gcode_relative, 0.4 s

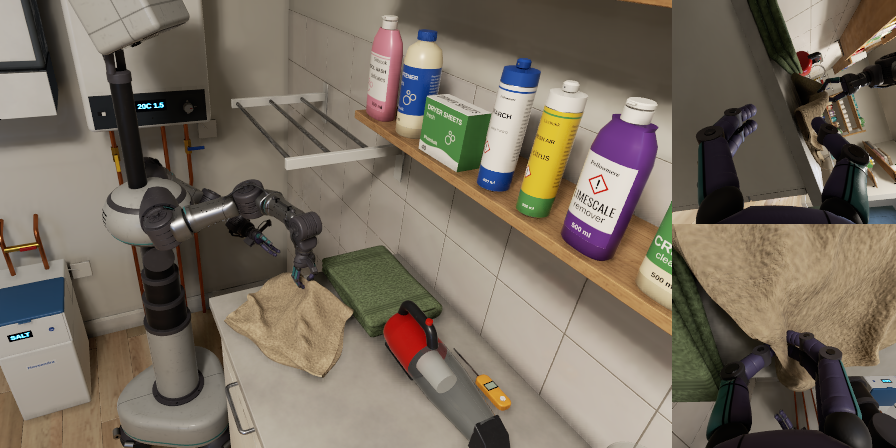R 317 -435 78, 0 -1 -100, -100 -7 0, 4, tips 0 -10 96, 8 6 96, -8 6 97. L 321 -176 23, 38 -92 -8, -43 -25 87, 45, tips 0 29 96, 8 -28 97, -8 -28 97. Camera -66 -1328 843, 40 76 -51, 90 -43 6

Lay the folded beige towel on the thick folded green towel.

T1 G91 G1 X33.0 Y-9.7 Z22.0 A-1.4 B-5.7 C-4.8 S0.0
T2 G91 G1 X0.0 Y0.0 Z0.0 A0.0 B0.0 C0.0 S45.6
